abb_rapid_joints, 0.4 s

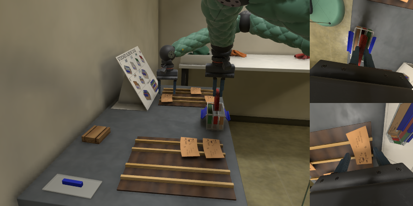R joints 110 52 -123 95 -79 71 -61, 823 -390 814, 0 1 -100, 99 15 0, 69. L joints 116 15 -110 117 107 -68 5, 566 -122 908, 0 0 -100, 100 2 0, 14. Torso joints 528. Base. Camera 609 868 1221, 20 -91 -35, -98 -22 0
T_ROB_R: MoveAbsJ [109.8,52.1,-123.2,95.0,-79.3,71.4,-61.0], vmax, fine, tool0;
T_ROB_R: g_MoveTo 68.9;
T_ROB_L: MoveAbsJ [115.5,15.2,-109.9,117.1,107.1,-68.3,5.4], vmax, fine, tool0;
T_ROB_L: g_MoveTo 14.4;
Set_torso [527.8];
Set_base [0.0,0.0,0.0];

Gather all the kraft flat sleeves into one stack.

T_ROB_R: MoveAbsJ [107.7,51.8,-123.5,94.6,-80.8,69.8,-60.6], vmax, fine, tool0;
T_ROB_L: MoveAbsJ [114.4,15.1,-110.8,117.3,105.5,-67.5,6.4], vmax, fine, tool0;
T_ROB_L: g_MoveTo 0.4;
